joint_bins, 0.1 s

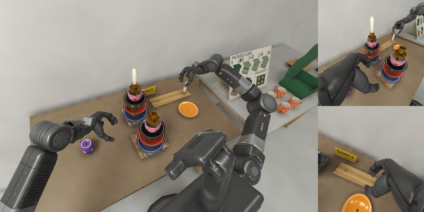R joints 137 65 -99 85 -84 70 -145, 620 -374 178, 0 28 -96, 99 -14 -4, 34, tips 15 22 124, 24 72 125, 6 71 126, -10 40 66, -21 39 59. L joints 127 58 -76 104 121 -69 34, 490 132 251, -29 -50 -82, -87 50 0, 60, tips 15 -9 124, 24 -84 126, 7 -84 125, -10 -41 66, -21 -39 59. Torso joints 95. Base. Camera 158 210 786, 48 -43 -76, -57 -81 10

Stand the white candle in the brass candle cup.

125 124 126 119 119 127 122 92 128 128 128 128 128 128 128 128 128 128 128 128 128 128 128 128 128 128 128 128 128 128 159 128 128 128 128 128 128 128 128 128 128 128 128 128 128 128 128 128 128 128
